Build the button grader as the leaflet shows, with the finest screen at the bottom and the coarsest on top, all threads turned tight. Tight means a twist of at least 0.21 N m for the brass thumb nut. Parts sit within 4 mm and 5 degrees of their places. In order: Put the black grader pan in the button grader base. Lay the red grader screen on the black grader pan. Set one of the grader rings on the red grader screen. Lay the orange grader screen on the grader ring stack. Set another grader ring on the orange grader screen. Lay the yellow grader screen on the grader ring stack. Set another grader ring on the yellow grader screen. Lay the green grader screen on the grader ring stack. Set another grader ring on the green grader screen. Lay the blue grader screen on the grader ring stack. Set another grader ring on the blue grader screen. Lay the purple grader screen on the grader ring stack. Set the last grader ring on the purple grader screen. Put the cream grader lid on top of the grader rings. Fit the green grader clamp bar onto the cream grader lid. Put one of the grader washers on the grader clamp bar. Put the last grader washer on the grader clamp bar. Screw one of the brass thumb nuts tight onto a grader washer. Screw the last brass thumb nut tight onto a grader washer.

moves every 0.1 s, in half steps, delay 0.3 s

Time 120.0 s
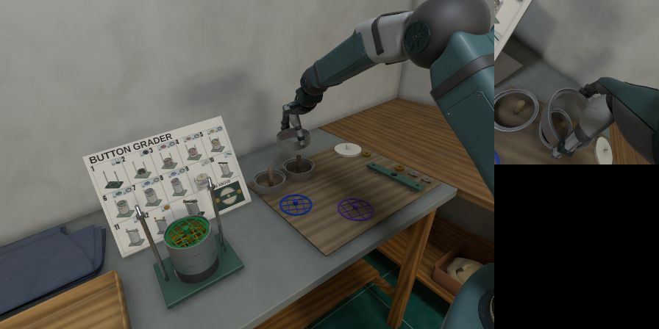C531 R524602458500600500467499594096t515484621i522608623m504605625e564519356

R433450421498484501500
R430456420500484500500
R429460418500482500500
R429464418500482500500
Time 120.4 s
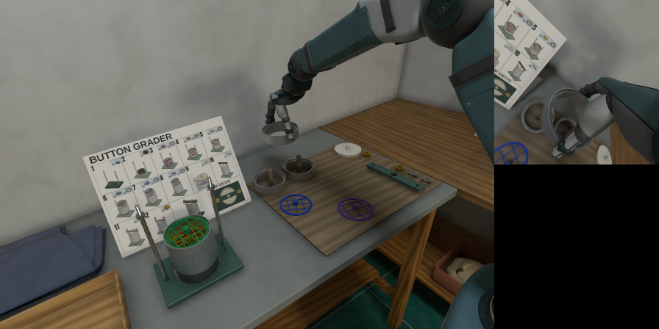C531 R511589444500600500457500590096t515484622i522609623m504606625e563511344

R428466416498482501500
R426470415498482501500
R426472415498480501500t498517503
R425474413500480500500
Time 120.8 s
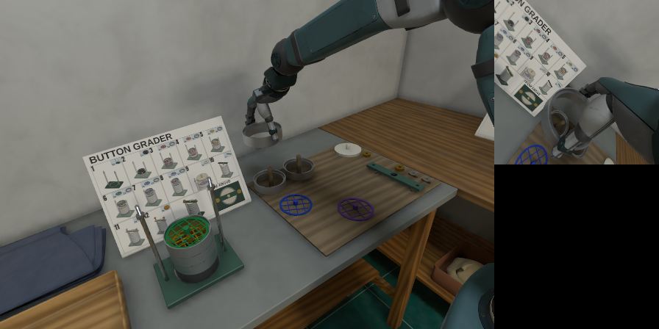C531 R498582427500600501446499584096t515484622i522609623m504606625e562505334

R425474413500478500500
R427478413500478500500
R425478413498480501500
R424480412498480501500
